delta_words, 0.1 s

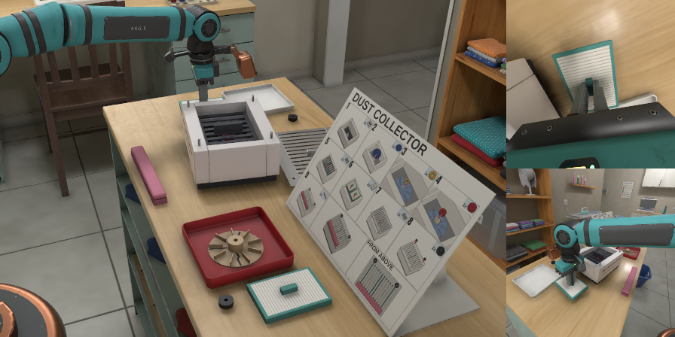R -135 717 1475, 0 100 0, -21 0 98, 11. Camera 775, 0 54 84, 100 -1 0

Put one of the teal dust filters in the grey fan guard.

R right 9 up 74 near 24 close 11
